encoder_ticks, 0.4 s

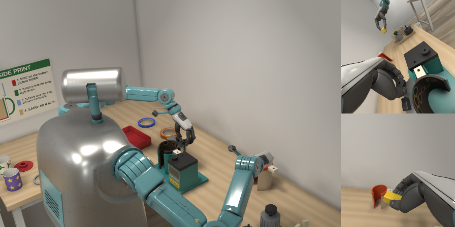R joints 25 61 -9 115 61 -52 55, 537 -301 242, 29 58 -76, 95 -25 17, 19, tips 15 29 124, 21 63 125, 4 63 125. L joints 88 40 -86 91 101 -56 -30, 517 111 162, 0 1 -100, -25 97 1, 22, tips 15 -27 124, 24 -64 126, 7 -65 126. Torso joints 325. Base. Camera -464 -1164 1172, 51 72 -47, 80 -60 -5
2337,2741,1942,3359,2741,1455,2675,19,15,29,124,21,63,125,4,63,125,3045,2502,1072,3081,3192,1413,1704,22,15,-27,124,24,-64,126,7,-65,126,325,0,0,2048

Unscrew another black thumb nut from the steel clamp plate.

2337,2742,1943,3360,2742,1454,2676,4,16,45,119,20,53,122,5,56,123,3082,2534,1008,3275,2767,1420,2468,5,16,-43,120,23,-57,123,6,-55,122,324,0,0,2048
